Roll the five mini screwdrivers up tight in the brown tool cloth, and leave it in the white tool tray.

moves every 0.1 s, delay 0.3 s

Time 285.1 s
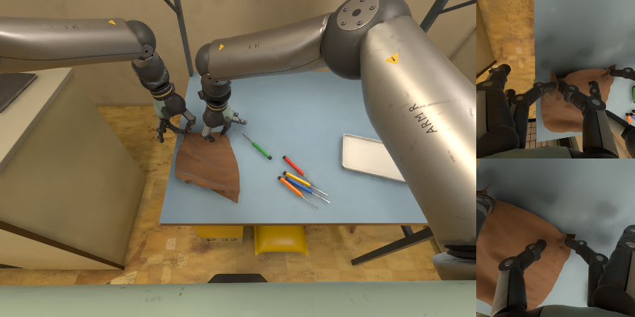C555 R482640373493599512576498565027t500476645i523602630m500521647r477602629e540535320 L455636373518598495598482503000t500511643i523423645m500494642r477422645e407535315

R500502498t500505500m500494500
R500502498t500505500m500494500
R500502498t500505500m500494500
R500502498t500505500m500494500
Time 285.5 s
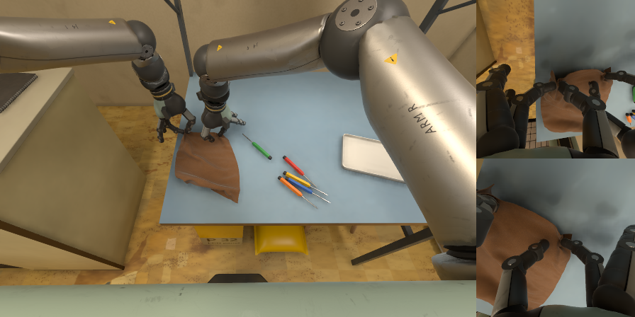C555 R482640372493599512576497565016t500481645i523602630m500515647r477602629e540535320 L455636373518598495598482503000t500511643i523423645m500494642r477422645e407535315

R500503498t500505500m500494500
R500502498t500505500m500494500
R500502498t500505500m500494499
R500503499t500505500m500494499
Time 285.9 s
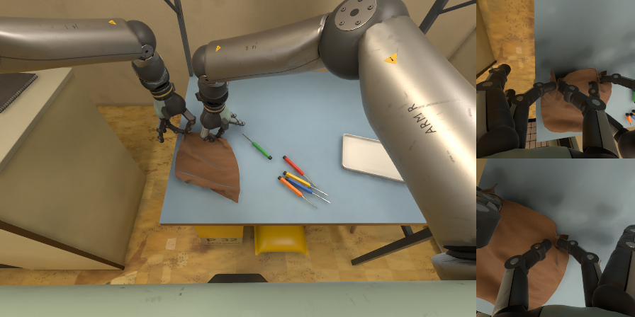C555 R481640371493599512576497565006t500485645i523602630m500508647r477602629e540535320 L455636373518598495598482503000t500511643i523423645m500494642r477422645e407535315

Rt500505500
R501502499t500503500m500498499
Rt500510496i500499501m500485493r500498501
Rt500519490i500496503m500470482r500494505
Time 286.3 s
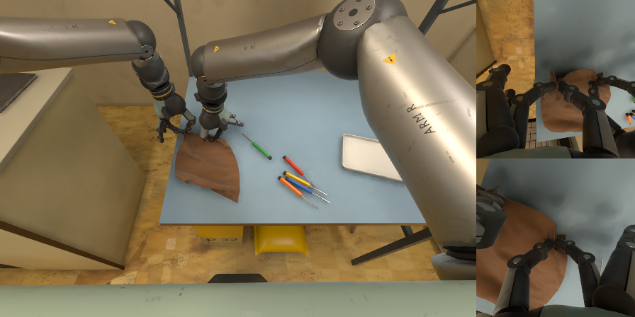C555 R480640371493599512576497565000t500488645i523602630m500505648r477602629e539535320 L455636373518598495598482503000t500511643i523423645m500494642r477422645e407535315

Rt500528483i500493506m500459469r500494505
Ri500493506m500460470r500494505
Rt500527484i500494505r500494505
Ri500493505r500493505
R502501500i500494504r500493504 L501499499
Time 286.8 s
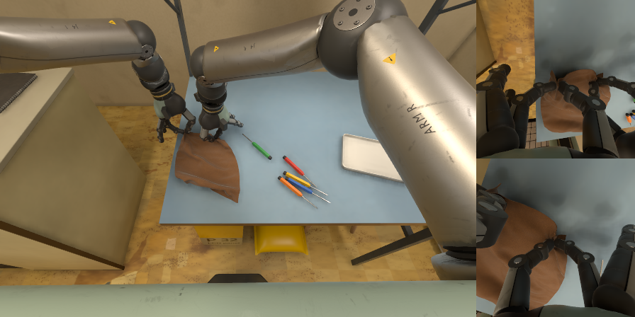C555 R480640371493599512576497565000t500489645i523599632m500504647r477598633e539535319 L455636373518598495598482503000t500511643i523423645m500494642r477422645e407535315

R503498500r500493504 L502497498500500501500
R505494499500502501500i500496503r500493504 L503495496500500502500
R507490498499505502500i500495503r500493504 L503494495500500503500
R510488497499508502500t500524487m500465476r500493504 L503495494500500503500
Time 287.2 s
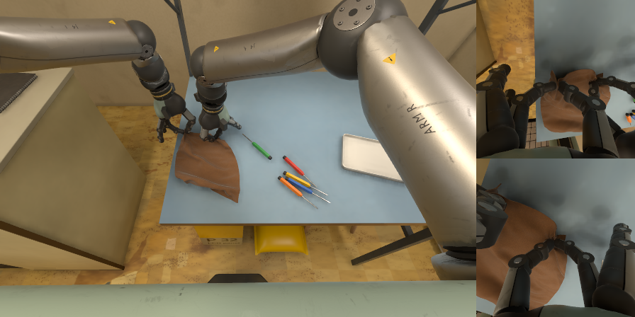C555 R480640371493599512576497565000t500489645i523591639m500504647r477590639e539535319 L455636373518598495598482503000t500511643i523423645m500494642r477422645e407535315

R510488497499510502500t500518491i500498501m500473484r500493504 L503495495500501503500
R511489497499512502500t500513494i500498501m500479489r500494503 L502495496
R512489497499512502500i500498501 L502495496500500502500
R511490497499510502500r500499500 L502496496500500503500
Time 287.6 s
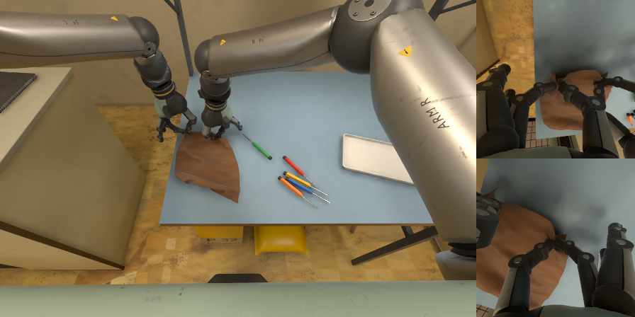C555 R483637370492599512580499560000t500489645i523585642m500504647r477583643e543533319 L455634371514599495599486503000t500511643i523423645m500494643r477422645e408533315

R506494497499506501500r500499500 L502497497
R502498498i500498501
hold
Rr500501500
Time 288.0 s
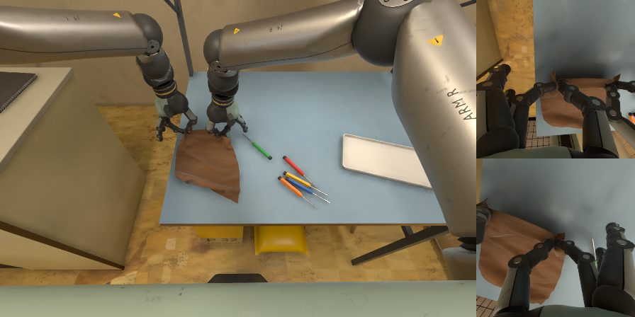C555 R487632369491599512589503545000t500489645i523583643m500504647r477577646e550530320 L456632370511599495599489502000t500511643i523423645m500494643r477422645e410532315

hold
L501499498
R503499499i500499500
hold
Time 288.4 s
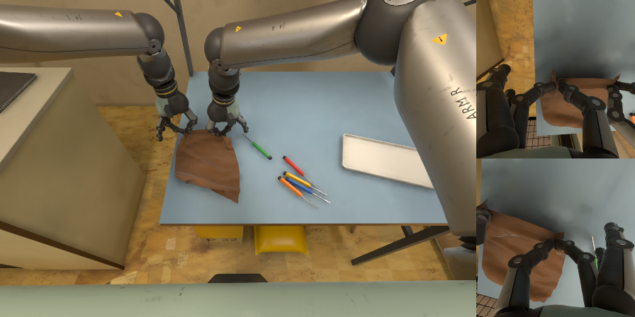C555 R487632369491599511590503544000t500489645i523582644m500504647r477577645e550530320 L456632370510599495599490502000t500511643i523423645m500494643r477422645e410531315

Ri500499500
Ri500498501
Ri500497501
hold
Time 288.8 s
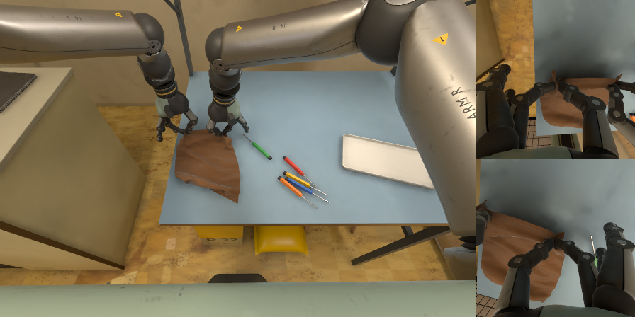C555 R488632369491599511590503544000t500489645i523580644m500504647r477578645e550530320 L456632370510599495599490502000t500511643i523423645m500494643r477422645e410531315

hold
R502488489500501500500 L502488489
R503477479499502500500 L503477479501500501500
R503471475499503500500 L503471474502500502500
R503471475498503500500 L504472473502500502500
R503472477498503501500 L504474475501500502500
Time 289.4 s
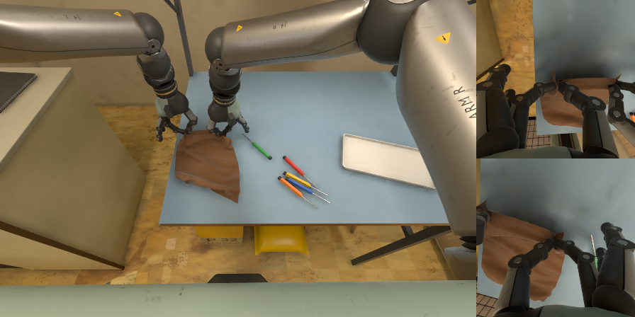C555 R488632369491599511590503544000t500489645i523577645m500504647r477578645e551529320 L456632369510599495599490502000t500511643i523423645m500494643r477422645e408530314

R504473478t500515493m500477487 L504474476501500502500
R503474478498502500500 L504474477501500502500
R503473477498503500500t500514493m500478488 L504473476501501501500
R503472475498503500500m500479488 L503473474500501501500e495483488
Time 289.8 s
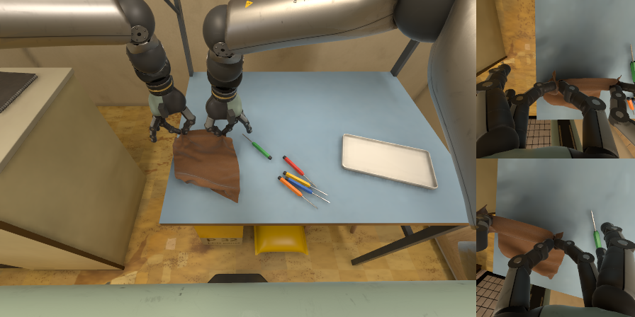C555 R488620359491599510592504540000t500489645i523577645m500504647r477578645e558521318 L457620359508600498600492502000t500511643i523423645m500494643r477422645e402523309

R504472474498503499500 L504472473e498477486
R504471473499503499500t500515493m500477487 L504471472499500501500e499475485
R504471473498503500500t500514493m500478488 L504471472498500501500e498479486
R504471472498503500500t500514494 L504471473498500500500e498481485
